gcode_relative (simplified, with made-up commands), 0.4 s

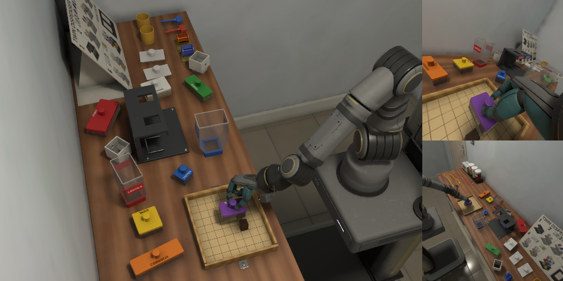R 461 18 933, 38 19 -90, 47 -88 1, 4, tips 14 27 105, 13 52 105, 6 37 55. Base. Camera 696 618 1962, -18 -62 -77, -96 28 -1

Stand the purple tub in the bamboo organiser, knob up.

G91 G1 X0.5 Y-0.5 Z-8.6 A0.0 B0.0 C0.0 S0.0
